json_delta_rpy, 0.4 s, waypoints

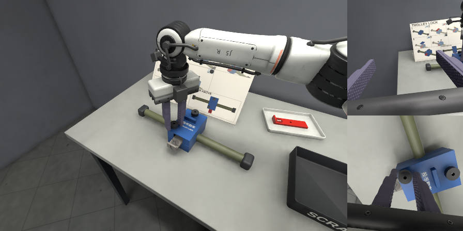R 507 -22 886, 0 0 -100, 41 -91 0, 35. L 426 414 1057, 81 -58 -7, -58 -81 3, 128. Base. Camera 153 -4 1253, 73 -3 -68, -5 -100 0

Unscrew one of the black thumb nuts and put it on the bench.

{"right": {"position": {"x": 0.2, "y": -0.3, "z": 0.1}, "rotation": {"roll": 0.0, "pitch": 0.0, "yaw": -54.6}}, "left": {"position": {"x": 0.1, "y": 0.0, "z": 0.0}}, "base": {"forward": 0.0, "left": 0.1, "turn_left": 0.0}}
